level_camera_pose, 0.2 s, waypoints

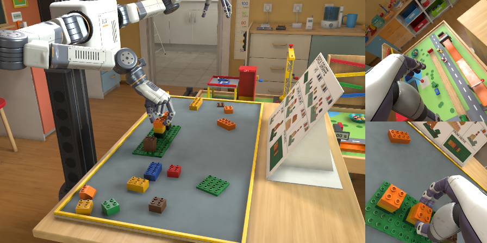R -83 443 1018, 0 100 0, 96 0 -28, 30, tips 14 24 124, 24 68 125, 7 69 124, -10 43 56, -22 42 51. L 154 180 1655, 0 100 0, -97 0 25, 96, tips 15 12 123, 21 -106 124, 4 -106 125, -13 -107 122, -28 -104 102. Camera 517, -1 40 91, 100 1 0
R479611505500600500596500472030t500500500i500500500m500500500r500500500l500500500 L539545664500600500403500525096t500500500i500500500m500500500r500500500l500500500

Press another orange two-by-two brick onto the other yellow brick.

R479610505500600500596500472043t501492500i500509500m500509500r500498504l500499504
